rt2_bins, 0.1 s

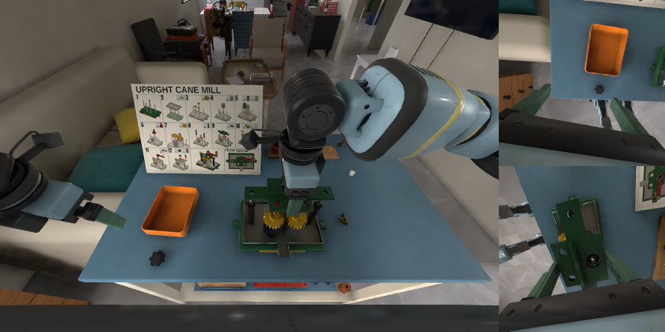R 403 -86 182, 1 -3 -100, 100 -1 1, 84. L 342 311 185, 16 -2 -99, -18 -98 -1, 110. Base. Head 0 48. Camera 184 0 511, 67 0 -74, 0 -100 0

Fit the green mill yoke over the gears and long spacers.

0 128 128 126 128 128 128 84 128 128 128 128 128 128 0 128 128 128 128 128
